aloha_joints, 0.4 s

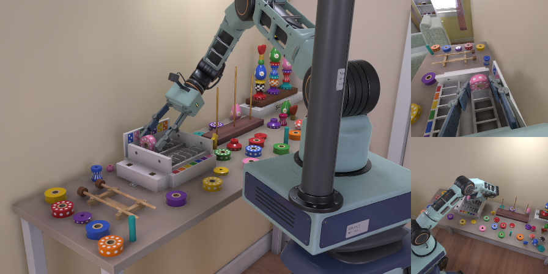R joints 6 64 1 71 49 76 32, 584 158 91, -20 76 -62, 91 38 17, 51. Torso joints 379. Base. Camera -613 630 591, 82 -44 -36, -47 -88 1
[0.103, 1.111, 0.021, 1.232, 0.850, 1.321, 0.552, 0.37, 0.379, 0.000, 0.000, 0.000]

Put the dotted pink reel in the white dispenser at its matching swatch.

[0.102, 1.136, 0.023, 1.214, 0.850, 1.315, 0.548, 0.33, 0.379, 0.000, 0.000, 0.000]
